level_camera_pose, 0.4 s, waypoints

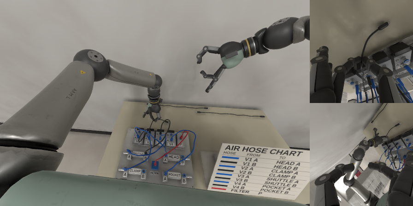R 191 242 408, -74 62 27, 38 71 -59, 30, tips 0 -25 129, 23 102 129, 0 23 131, -23 102 129. L -5 632 389, 1 97 -26, 79 -16 -59, 0, tips 0 11 146, 23 -85 142, 0 -7 147, -23 -83 143. Base. Head 6 49. Camera 1556, 0 76 65, 100 0 0
R548560352426562527538571441030t500500500i500500500m500500500r500500500 L499658347501597474579484441000t500500500i500500500m500500500r500500500 B500500500 E500500

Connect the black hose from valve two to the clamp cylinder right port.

R548560352426562527537571440029m500499499r500499501 L499648359500597474579484441000t500477488m500534479r500502501 B501500500 E500499
